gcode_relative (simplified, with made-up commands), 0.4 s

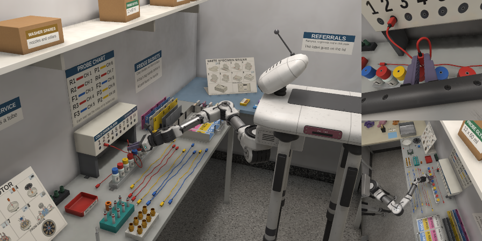R 898 48 985, 90 20 -39, 22 -98 0, 11. Base. Camera 18 1495 1934, 34 -84 -43, -93 -38 0

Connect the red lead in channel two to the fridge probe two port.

G91 G1 X-9.8 Y4.2 Z6.3 A0.0 B0.0 C0.0 S0.0
